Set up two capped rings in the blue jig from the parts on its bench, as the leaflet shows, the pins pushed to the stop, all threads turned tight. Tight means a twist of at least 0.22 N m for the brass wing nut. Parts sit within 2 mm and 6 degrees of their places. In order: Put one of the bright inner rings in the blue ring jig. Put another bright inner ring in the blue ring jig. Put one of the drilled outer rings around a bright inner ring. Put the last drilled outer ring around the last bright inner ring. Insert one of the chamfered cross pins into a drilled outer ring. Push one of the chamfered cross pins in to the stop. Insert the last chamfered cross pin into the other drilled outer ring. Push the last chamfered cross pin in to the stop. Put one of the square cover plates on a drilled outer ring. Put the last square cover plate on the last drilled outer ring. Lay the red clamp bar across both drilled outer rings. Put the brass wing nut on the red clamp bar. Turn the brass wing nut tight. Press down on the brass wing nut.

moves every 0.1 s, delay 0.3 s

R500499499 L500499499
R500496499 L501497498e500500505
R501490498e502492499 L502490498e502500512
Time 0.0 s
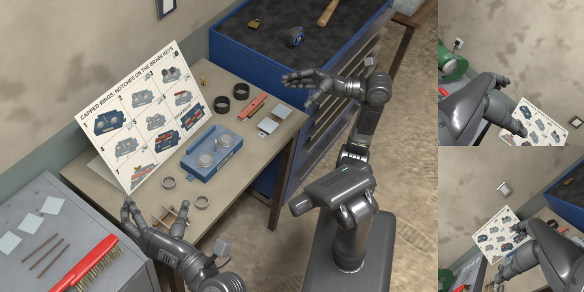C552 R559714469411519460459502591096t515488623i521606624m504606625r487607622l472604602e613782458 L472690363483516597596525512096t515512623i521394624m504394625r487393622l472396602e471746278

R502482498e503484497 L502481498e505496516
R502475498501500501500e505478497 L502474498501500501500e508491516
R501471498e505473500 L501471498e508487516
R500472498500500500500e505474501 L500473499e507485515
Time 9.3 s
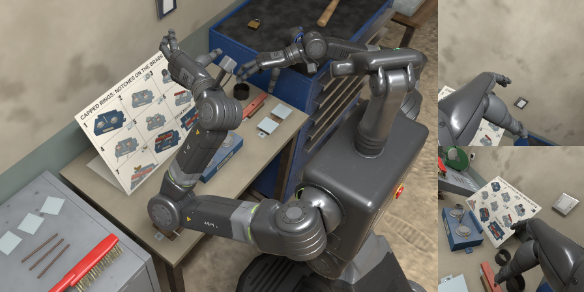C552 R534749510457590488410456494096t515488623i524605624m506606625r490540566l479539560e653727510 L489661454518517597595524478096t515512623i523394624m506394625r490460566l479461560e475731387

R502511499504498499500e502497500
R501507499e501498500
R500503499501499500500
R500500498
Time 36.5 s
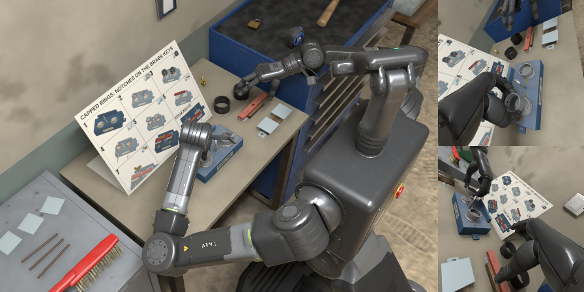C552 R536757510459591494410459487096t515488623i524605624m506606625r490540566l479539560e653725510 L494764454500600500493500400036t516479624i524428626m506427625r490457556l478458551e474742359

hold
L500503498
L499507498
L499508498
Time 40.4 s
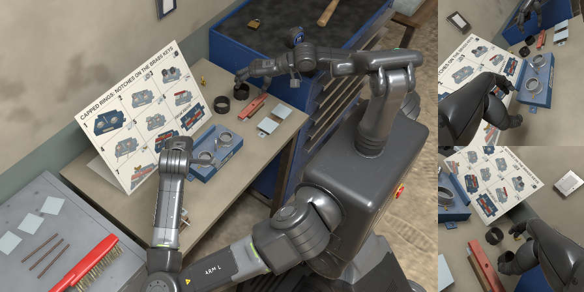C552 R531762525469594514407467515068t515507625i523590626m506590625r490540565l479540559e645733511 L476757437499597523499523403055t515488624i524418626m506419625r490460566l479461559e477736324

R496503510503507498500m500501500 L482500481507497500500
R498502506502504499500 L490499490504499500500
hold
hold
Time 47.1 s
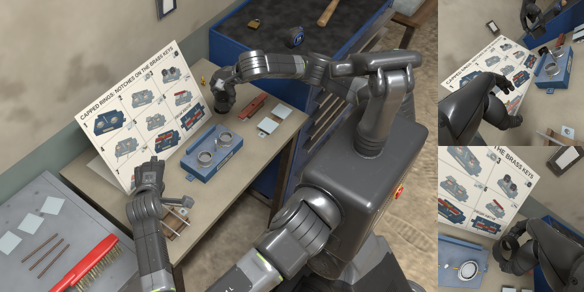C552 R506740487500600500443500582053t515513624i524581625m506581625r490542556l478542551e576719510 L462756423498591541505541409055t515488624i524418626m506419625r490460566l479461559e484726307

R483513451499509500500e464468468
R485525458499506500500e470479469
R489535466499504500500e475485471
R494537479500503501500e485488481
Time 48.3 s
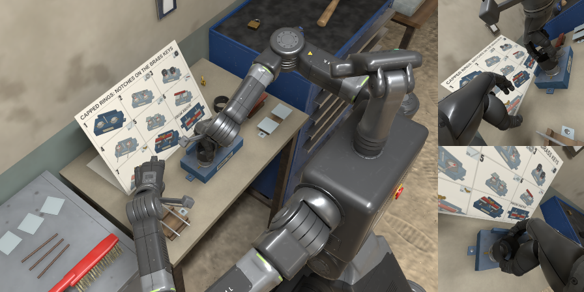C552 R494760455500600500465500594053t515513624i524581625m506581625r490542556l478542551e552695491 L462756423498591541505541409055t515488624i524418626m506419625r490460566l479461559e484726307

hold
R502498501
hold
R502498500
hold
R502499500
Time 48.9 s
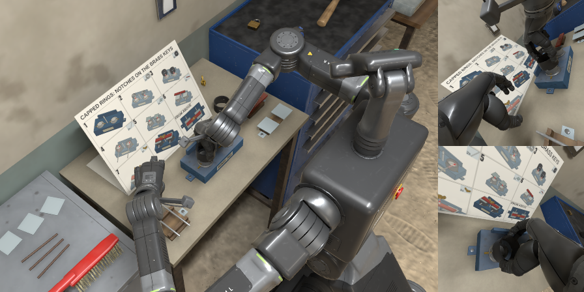C552 R494760455500600500465500593053t515513624i524581625m506581625r490542556l478542551e552695491 L462756423498591541505541409055t515488624i524418626m506419625r490460566l479461559e484726307

hold
R501502500
R500507499
R500512499
R500513500
R501512500
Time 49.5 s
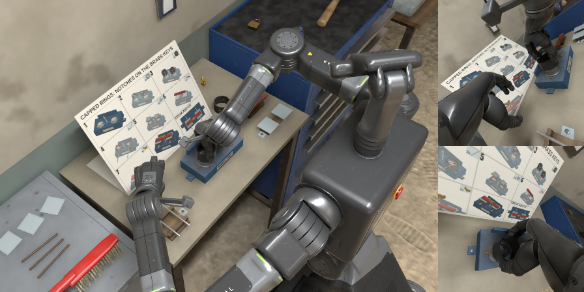C552 R494761454500600500464500593053t515513624i524581625m506581625r490542556l478542551e552696491 L462756423498591541505541409055t515488624i524418626m506419625r490460566l479461559e484726307

R501509500
R502506500
R502505500
R502504500
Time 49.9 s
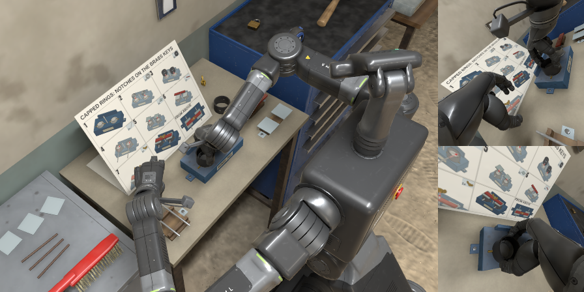C552 R494767454500600500464500593053t515513624i524581625m506581625r490542556l478542551e551700490 L462756423498591541505541409055t515488624i524418626m506419625r490460566l479461559e484726307

hold
hold
Rt500508500i500496500m500496500r500501500
Rt500499500i500499500m500499500r500500499
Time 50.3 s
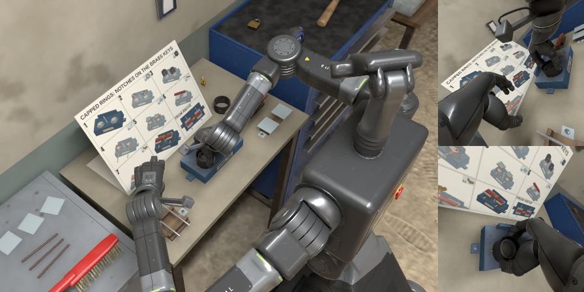C552 R494768454500600500465500593054t515512624i524581625m506582625r490542556l478542551e551701490 L462756422498591541505541409055t515488624i524418626m506419625r490460566l479461559e484726307

Ri500501500m500501500r500499500
Rt500499500i500502500m500502500r500499500
Rt500498500i500502500m500502500
Rt500497500i500503500m500503500r500501500
Rt500492500i500507500m500507500r500499502l500500502
Rt500494500m500506500r500499506l500499503
Rr500499505l501497504
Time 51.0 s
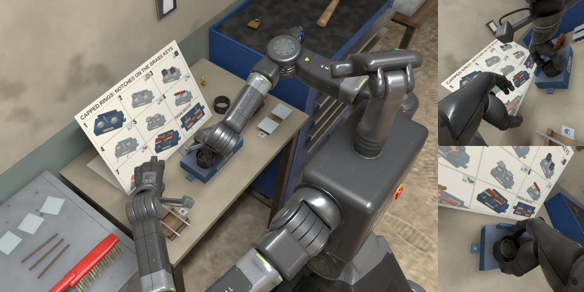C552 R494769454500600500465500593059t515510624i524583625m506584625r490541556l478542551e551701490 L462756422498591541505541409055t515488624i524418626m506419625r490460566l479461559e484726307

Rl501498505
Rr500501504l500500503
Rl500500503
Rr500500502
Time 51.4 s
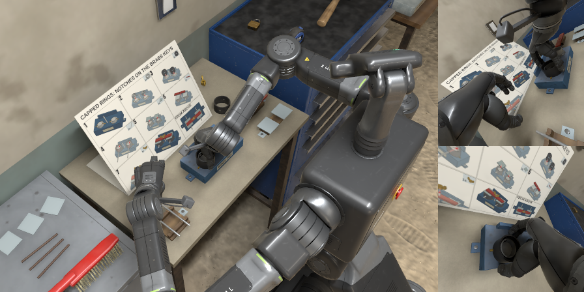C552 R494769454500600500464500593071t515504624i524590625m506590625r490540561l478539555e551701490 L462756422498591541505541409055t515488624i524418626m506419625r490460566l479461559e484726307

Rr500500502
Rl501500501
R501497501t500498500i500503500m500502500r500500501
R501489501
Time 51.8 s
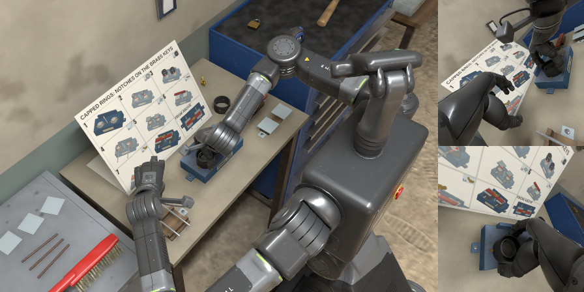C552 R494769454500600500464500593071t515503624i524590625m506590625r490541565l478539559e551701490 L462756422498591541505541409055t515488624i524418626m506419625r490460566l479461559e484726307

R503479504i500502500
R507474515500499500500e512482514
R512473529500499501500e521479523
R516472541501498501500
R518473547502497502500
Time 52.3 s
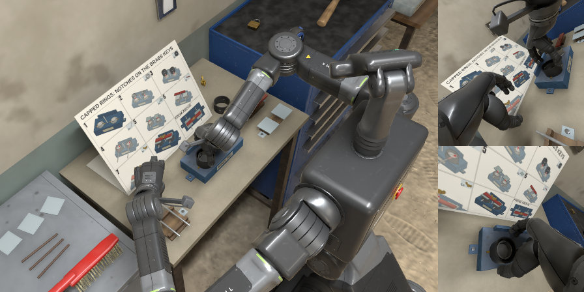C552 R495762456500600500464500593075t515502624i524592625m506592625r490541566l479539559e553697492 L462756422498591541505541409055t515488624i524418626m506419625r490460566l479461559e484726307

R518481551503495503500
R517490553505494505500e544491532
R516502554506492506500e546498529
R515511554507490507500e547505527 Le500502500
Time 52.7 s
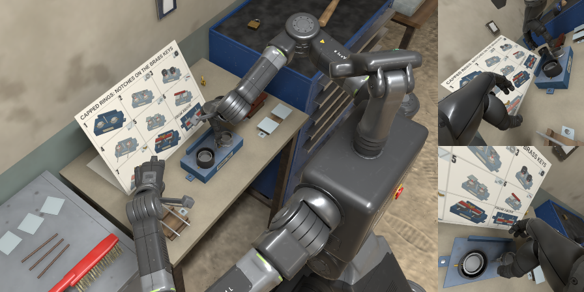C552 R501752474497600503460496592075t515502624i524592625m506592625r490541566l479539559e567690505 L462756423498591541505541409055t515488624i524418626m506419625r490460566l479461559e484727307

R515519553508489507500e547513524
R514521552509488508500e548515521
R513522548508489508500e546515517
R512520545507490508500e541515512
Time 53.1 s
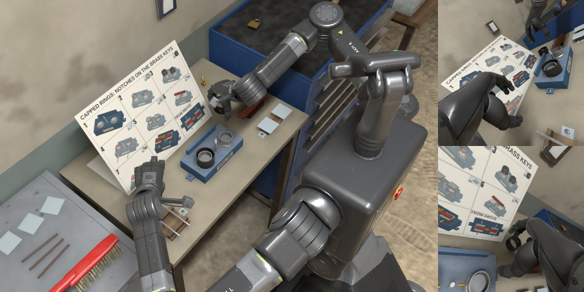C552 R507756497487599511449484585075t515502624i524592625m506592625r490541566l479539559e587691516 L462756423498591541505542409055t515488624i524418626m506419625r490460566l479461559e484727307

R510515535505492506500
R507511525504495504500
R503505512
R501501503501499501500
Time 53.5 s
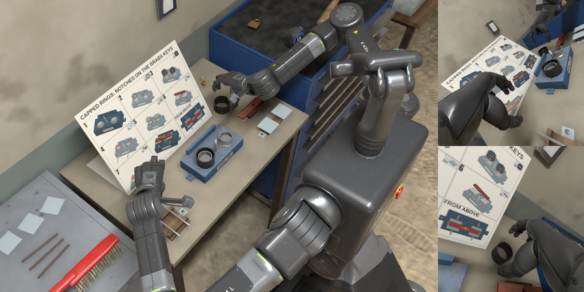C552 R511764515476595518440471574075t515502624i524592625m506592625r490541566l479539559e603697522 L462756423498591541505541409055t515488624i524418626m506419625r490460566l479461559e484727307

R501499500
hold
hold
R499502502498500497500
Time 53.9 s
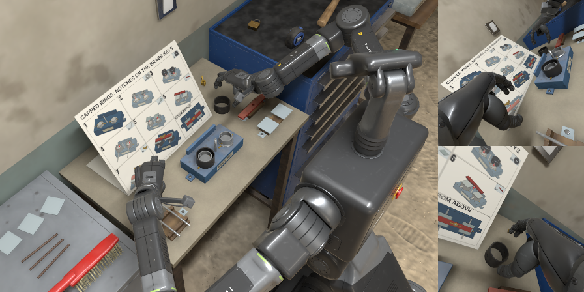C552 R512765518474594520439468572075t515502624i524592625m506592625r490541566l479539559e606698522 L462756423498591541505541409055t515488624i524418626m506419625r490460566l479461559e484727307

R497504503496500494500
R495506505494500492500
R494507505493500491500
R494507505492500490500e487492497
R495507505493501490500e484492496
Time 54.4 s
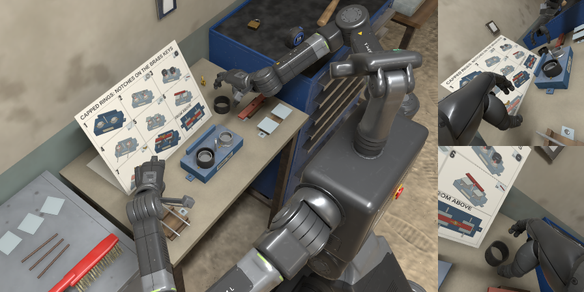C552 R511767519479596516437474573075t515502624i524592625m506592625r490541566l479539559e604697522 L462756423498591541505541409055t515488624i524418626m506419625r490460566l479461559e484727307

R495507505493501491500e485494496
R496508505493500491500
R497510503495500494500
R499514501498500497500
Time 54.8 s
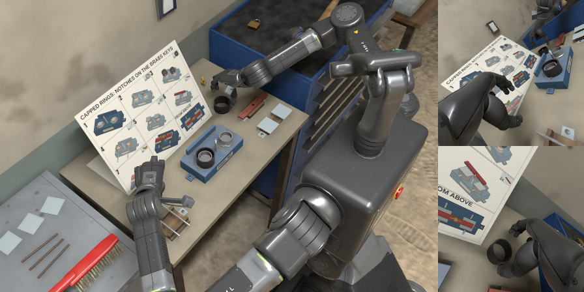C552 R509770520493600506435491576075t515502624i524592625m506592625r490541566l479539559e599695520 L462756423498591541505541409055t515488624i524418626m506419625r490460566l479461559e484727307

R500514500
R501512500500500500500
R502507500
hold
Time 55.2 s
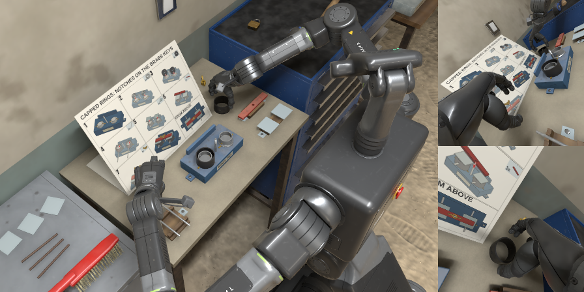C552 R508775521500600500435500576075t515502624i524592625m506592625r490541566l479539559e595697520 L462756423498591541505541409055t515488624i524418626m506419625r490460566l479461559e484727307

R501500500
hold
hold
hold
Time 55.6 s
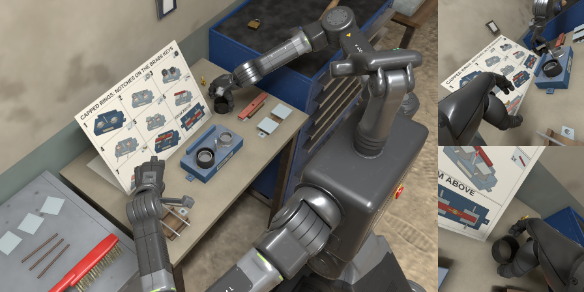C552 R508778521500600500435500576075t515502624i524592625m506592625r490541566l479539559e595698520 L462756423498591541505541409055t515488624i524418626m506419625r490460566l479461559e484727307

Rt500503500i500497500m500497500
Rt500509500i500492500m500492500
Rt500513500i500488500m500488500
Rt500512500i500488500m500488500
Rt500503500i500499500m500499500
Rt500506500i499499500m500499500r500500498l500500499
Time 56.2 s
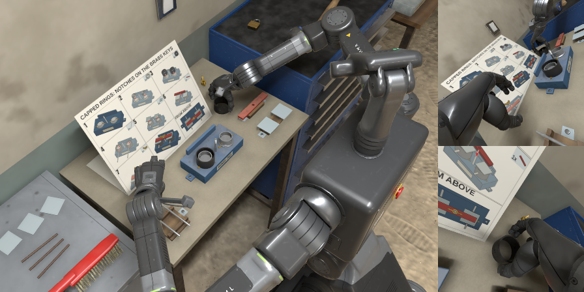C552 R508778521500600500435500576065t515507624i524587625m506587625r490541566l479539559e595698520 L462756423498591541505541409055t515488624i524418626m506419625r490460566l479461559e484727307

Rt501512499i499497500m500497499r500500497l500500497
Rt501513499i499495500m500495499
Rt501514498i500491499m500491498r500500497l501501497
Rr500500497l501501498
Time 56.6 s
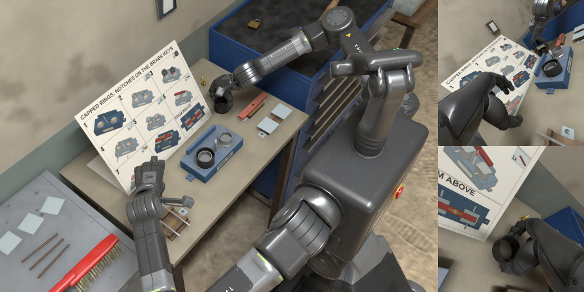C552 R508778521500600500435500576055t515513624i524583626m506582625r490541564l479539558e595698520 L462756423498591541505541409055t515488624i524418626m506419625r490460566l479461559e484727307

Rt500514498l501501498
Rr500500497l500500498
Rl500500498
hold
R501493500r500501498l500501498
R501483499500499500500
R502474493500496500500e505483500
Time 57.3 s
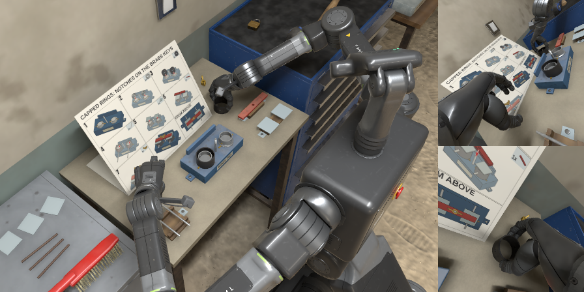C552 R508778521500600500435500576053t515513624i524581625m506581625r490541559l479540553e595698520 L462756423498591541505541409055t515488624i524418626m506419625r490460566l479461559e484727307

R504469482500491500500r500501498l500501499
R505468472500487500500
R504469466500483500500
R504475466500481500500
